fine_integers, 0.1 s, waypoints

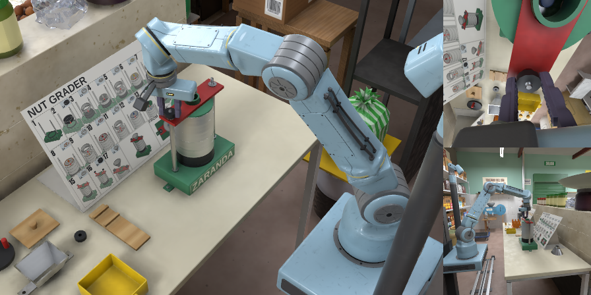R 565 167 253, 0 1 -100, -90 -44 0, 27. Base. Camera -159 844 1091, 45 -55 -70, -78 -63 0
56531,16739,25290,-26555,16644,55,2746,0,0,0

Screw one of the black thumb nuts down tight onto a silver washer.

56571,16769,25307,-26634,16548,126,0,-13,22,0
